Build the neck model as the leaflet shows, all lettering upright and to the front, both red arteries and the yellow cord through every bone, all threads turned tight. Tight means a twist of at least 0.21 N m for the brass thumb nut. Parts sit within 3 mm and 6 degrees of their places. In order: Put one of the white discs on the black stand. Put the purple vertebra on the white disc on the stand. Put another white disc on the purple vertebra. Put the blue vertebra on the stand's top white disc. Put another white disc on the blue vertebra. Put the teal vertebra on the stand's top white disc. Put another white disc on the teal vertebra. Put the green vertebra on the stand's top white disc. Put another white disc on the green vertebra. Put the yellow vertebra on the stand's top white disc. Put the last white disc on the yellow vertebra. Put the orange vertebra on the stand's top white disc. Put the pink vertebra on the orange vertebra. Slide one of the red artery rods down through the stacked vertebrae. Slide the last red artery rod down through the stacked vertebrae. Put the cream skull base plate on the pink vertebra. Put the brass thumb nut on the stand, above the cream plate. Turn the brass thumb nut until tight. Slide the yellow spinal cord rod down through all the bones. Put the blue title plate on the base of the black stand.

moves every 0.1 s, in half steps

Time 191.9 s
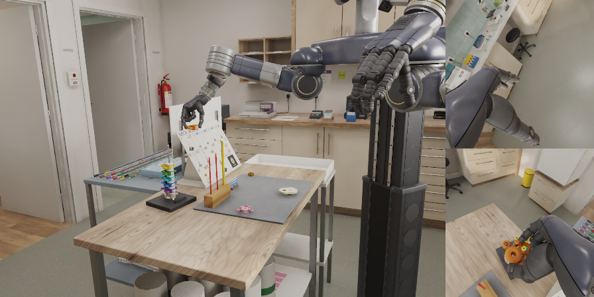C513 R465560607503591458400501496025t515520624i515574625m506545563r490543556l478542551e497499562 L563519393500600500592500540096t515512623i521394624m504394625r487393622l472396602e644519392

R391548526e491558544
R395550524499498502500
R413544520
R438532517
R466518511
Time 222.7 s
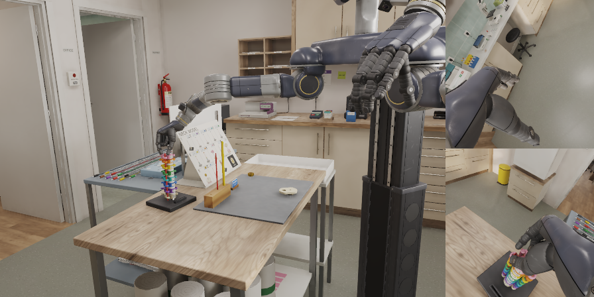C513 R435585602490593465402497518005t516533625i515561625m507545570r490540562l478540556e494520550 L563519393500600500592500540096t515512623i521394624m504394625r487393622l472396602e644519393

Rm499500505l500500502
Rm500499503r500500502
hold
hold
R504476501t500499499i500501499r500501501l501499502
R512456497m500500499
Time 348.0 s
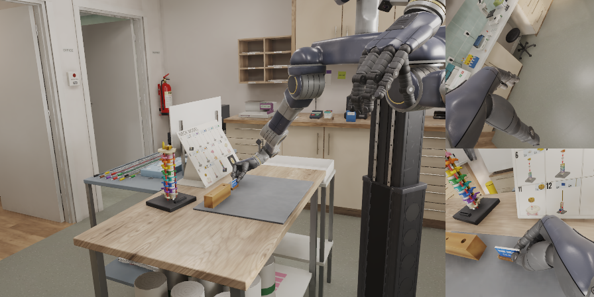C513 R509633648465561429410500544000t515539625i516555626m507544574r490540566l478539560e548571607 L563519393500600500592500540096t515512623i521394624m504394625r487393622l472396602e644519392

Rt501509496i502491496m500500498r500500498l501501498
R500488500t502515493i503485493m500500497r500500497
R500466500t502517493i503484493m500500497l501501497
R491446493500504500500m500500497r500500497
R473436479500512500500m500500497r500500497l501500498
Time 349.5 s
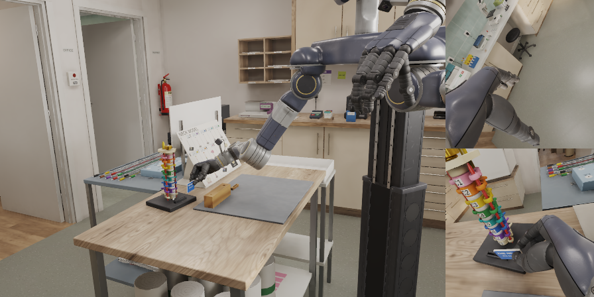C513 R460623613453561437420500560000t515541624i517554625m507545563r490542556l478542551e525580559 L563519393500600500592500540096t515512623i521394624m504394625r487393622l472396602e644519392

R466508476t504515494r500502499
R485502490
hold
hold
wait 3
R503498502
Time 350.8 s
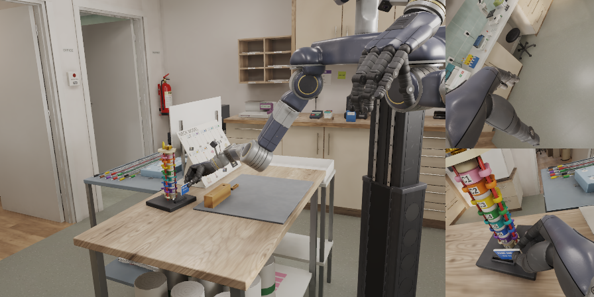C513 R455624609450564442423497563000t515541624i517554625m507545563r490543556l478542551e526581554 L563518393500600500592500540096t515512623i521394624m504394625r487393622l472396602e644519392

R484498462520520503500e530512420
R484498462520520503500
R490504474514514501500
R497510488507508501500
R500508497
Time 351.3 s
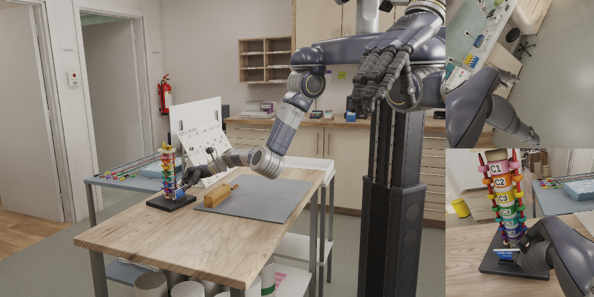C513 R452625602442570458432487572000t515541624i517554625m507545563r490543556l478542551e533583538 L563519392500600500592500540096t515512623i521394624m504394625r487393622l472396602e644519392

hold
hold
hold
hold
hold
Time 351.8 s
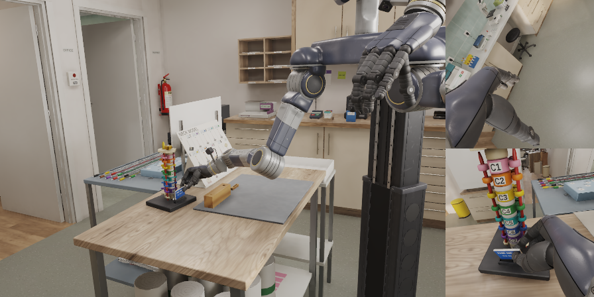C513 R452625602442570458432487572000t515541624i517554625m507545563r490543556l478542551e533583538 L563519393500600500592500540096t515512623i521394624m504394625r487393622l472396602e644519392

R502502501t505515494
R499506502
R500508500499498502500
R501504498
R504502498498500499500
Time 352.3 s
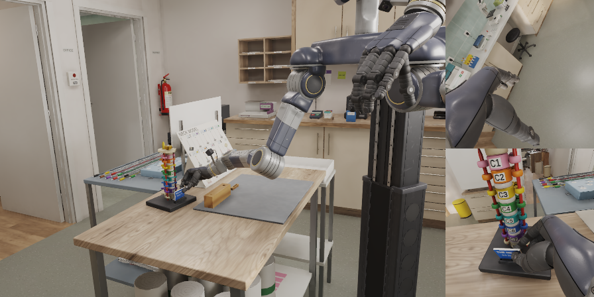C513 R452626602442569457431487571000t516541624i517554625m507545563r490543556l478542551e533583539 L563519393500600500592500540096t515512623i521394624m504394625r487393622l472396602e644519392

R504502498
R501502498498500496500
R497504500493500492500
R494504501490502490500
R492504501489502489500
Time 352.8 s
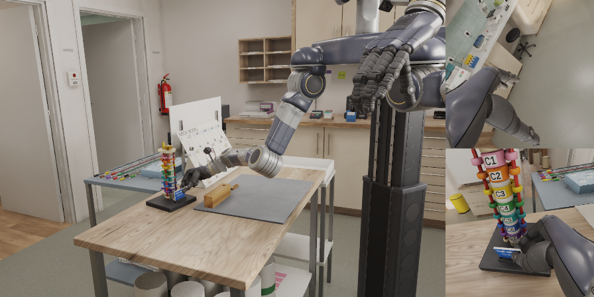C513 R452627602445570454432495573000t516541624i517554625m507545563r490543556l478542551e531582539 L563519393500600500592500540096t515512623i521394624m504394625r487393622l472396602e644519392

R493504499489500491500
R493506499489500494500
R496510499491500495500
R497510498491500498500
R500510503492500501500
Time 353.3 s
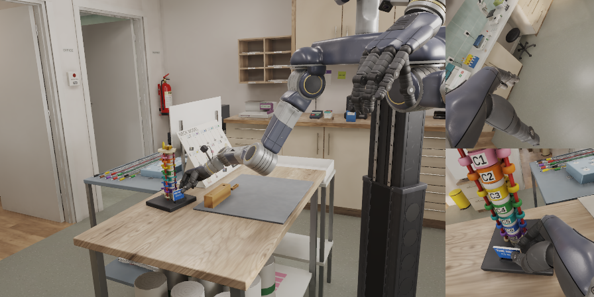C513 R450628602448568449432503573000t517541624i517554625m507545563r490543556l478542551e528580542 L563519393500600500592500540096t515512623i521394624m504394625r487393622l472396602e644519392

R502512504492500501500
R502500501500500500500
R501500498500500500500
hold
Rt501515494
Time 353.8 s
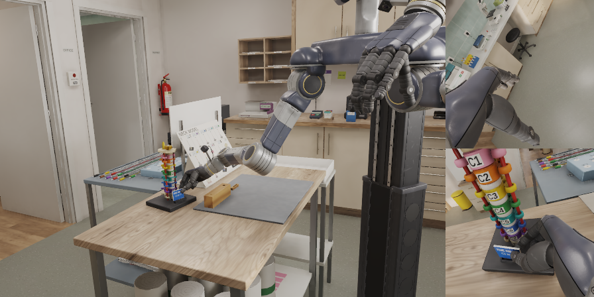C513 R450628602447566447432505573000t518541624i517554625m507545563r490543556l478542551e527580543 L563519393500600500592500540096t515512623i521394624m504394625r487393622l472396602e644519392

hold
hold
R500496500497500500500
R500492500
hold
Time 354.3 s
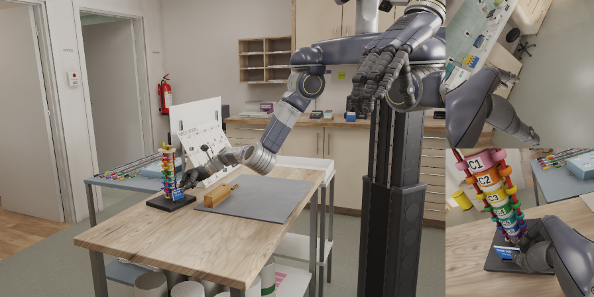C513 R450627602447565446432506573000t517541624i517554625m507545563r490543556l478542551e527580543 L563519393500600500592500540096t515512623i521394624m504394625r487393622l472396602e644519392

R502496501
hold
hold
R503496502509492502500t500514494i502484493
R503494505518484504500
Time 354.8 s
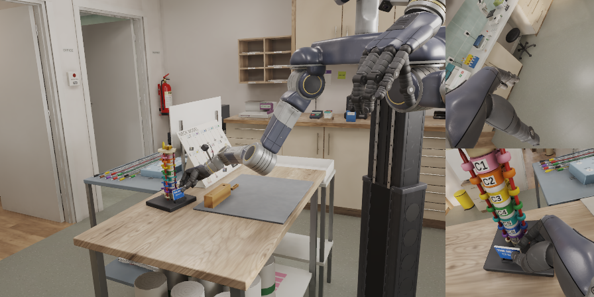C513 R451626602449567447429502571000t517541624i516554625m507545563r490543556l478542551e527581543 L563519393500600500592500540096t515512623i521394624m504394625r487393622l472396602e644519392

R505494507519482502500
R506494505516486502500
R505498504510492503500
hold
hold
R502498501500500500500
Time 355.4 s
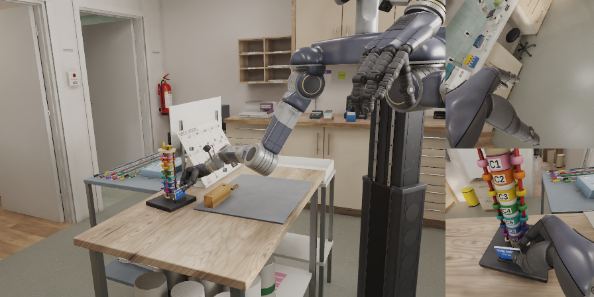C513 R451626603452572450423494564000t516541623i516554625m507545563r490543556l478542551e529582545 L563519393500600500592500540096t515512623i521394624m504394625r487393622l472396602e644519392

hold
R502502501
R500504500501502498500
R500504500
R502504501
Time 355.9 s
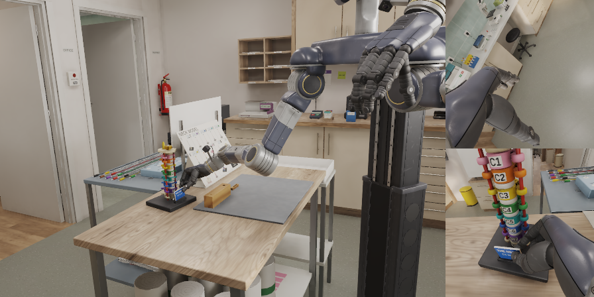C513 R451626603452573450424494564000t516541623i516554625m507545563r490543556l478542551e529582545 L563519393500600500592500540096t515512623i521394624m504394625r487393622l472396602e644519392

R502504501
hold
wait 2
R500500500499500502500
R500500497
R500502500498500503500
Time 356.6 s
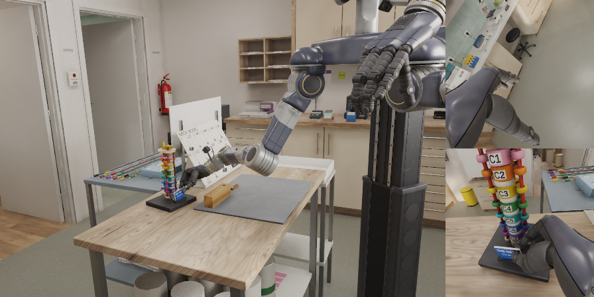C513 R451627603452572450424494564000t516541623i516554625m507545563r490543556l478542551e529582545 L563519393500600500592500540096t515512623i521394624m504394625r487393622l472396602e644519392

R502506501495500503500
R503508502495500503500
R503506502495500503500t500514495i503484493
R503506502495500503500
R502506504495500503500
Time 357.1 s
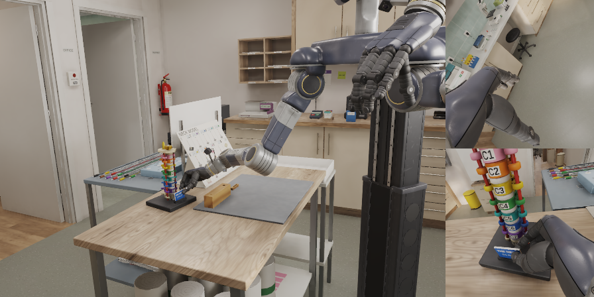C513 R451628603450569447424494565000t516540624i516554625m507545563r490543556l478542551e529582546 L563519393500600500592500540096t515512623i521394624m504394625r487393622l472396602e644519392

R502506504495500503500
R503504502496500505500
R503504502498500503500
hold
hold
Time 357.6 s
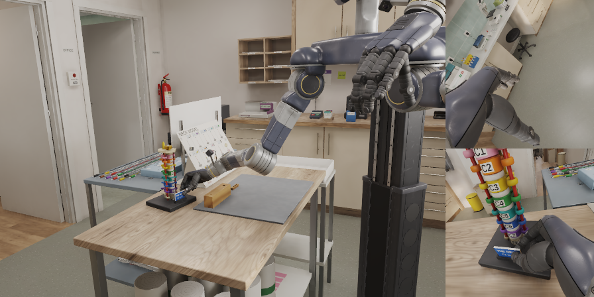C513 R451630603448565445424494565000t516540624i516554625m507545563r490543556l478542551e528582548 L563519393500600500592500540096t515512623i521394624m504394625r487393622l472396602e644519392

hold
Rt500507498i502492497
Rt501500500i500499500
Rt500499500i500502500
Rt500497500i499503500
Rt500496500i500503500
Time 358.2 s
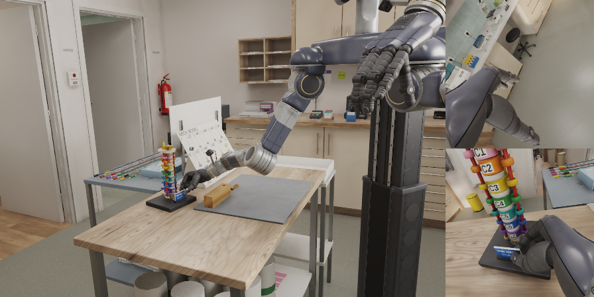C513 R451630603448565445424494565000t516538624i516556625m507545563r490543556l478542551e528582548 L563519393500600500592500540096t515512623i521394624m504394625r487393622l472396602e644519392

Rt499494500i499505500m500500502r500499502l500499501
Rm500501504r500496504l501497503
Ri499504500m500499504r500499505l500499504
Rt500498500m500498507r500499503l500499503
Rt500499500r500500506l500501504
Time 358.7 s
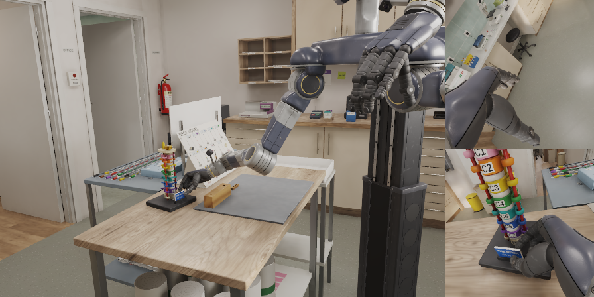C513 R451630603448565445424494565006t515532624i515562625m507544568r490541560l478540555e528582548 L563519393500600500592500540096t515512623i521394624m504394625r487393622l472396602e644519392

Rm499501504l501499504
Rm499500502r500499505l501499504
R509494507m500500502r500500502
R523484523m500500502
R543468542m500500502
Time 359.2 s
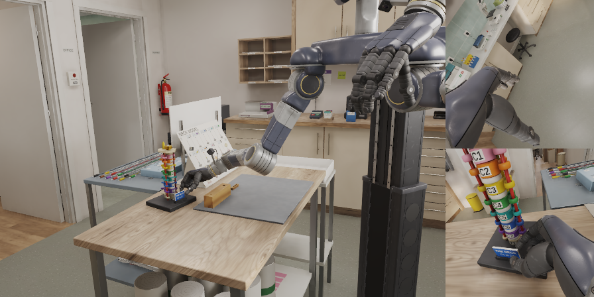C513 R453628606448565445424494565006t515532624i515562625m506544573r490540566l479539559e528582549 L563519393500600500592500540096t515512623i521394624m504394625r487393622l472396602e644519392

R562450557e493498528
R576438565e490496535
R580434566e491496544
R572442557e493494545
R553458542
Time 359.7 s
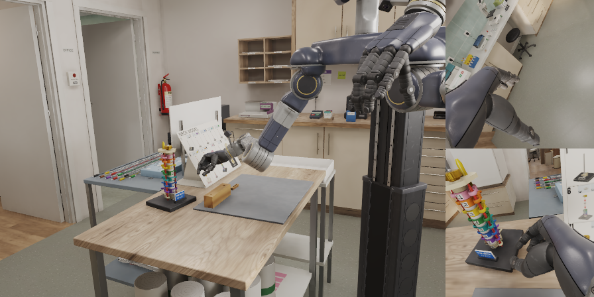C513 R472613622448565445424494565006t515532624i515562625m506543574r490540566l479539559e527582559 L563519393500600500592500540096t515512623i521394624m504394625r487393622l472396602e644519392

R530476524
R513490510
hold
hold
hold
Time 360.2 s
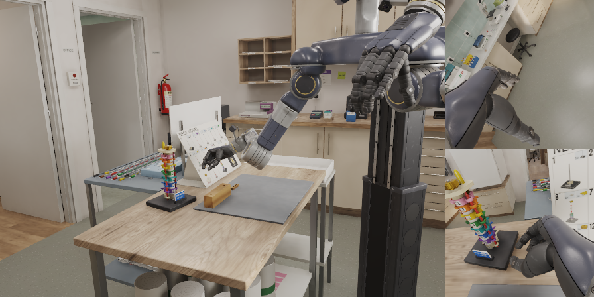C513 R476610625448565445424494565006t515532624i515562625m506543574r490540566l479539559e526581562 L563519393500600500592500540096t515512623i521394624m504394625r487393622l472396602e644519392

hold
hold
hold
hold
hold
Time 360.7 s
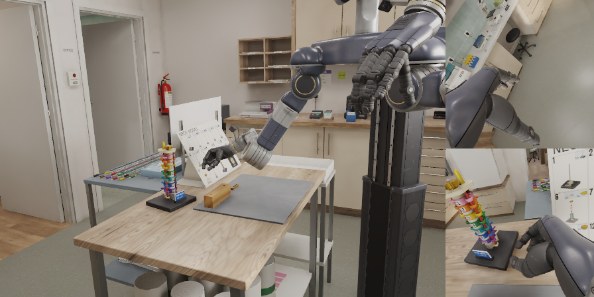C513 R476610625448565445424494565006t515532624i515562625m506543574r490540566l479539559e526581562 L563519393500600500592500540096t515512623i521394624m504394625r487393622l472396602e644519392

hold
hold
hold
hold
hold
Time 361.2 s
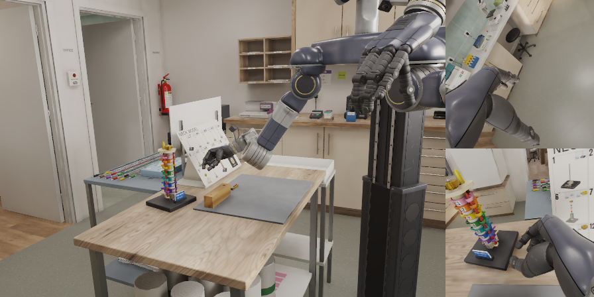C513 R476610625448565445424494565006t515532624i515562625m506543574r490540566l479539559e526581562 L563519393500600500592500540096t515512623i521394624m504394625r487393622l472396602e644519392

done
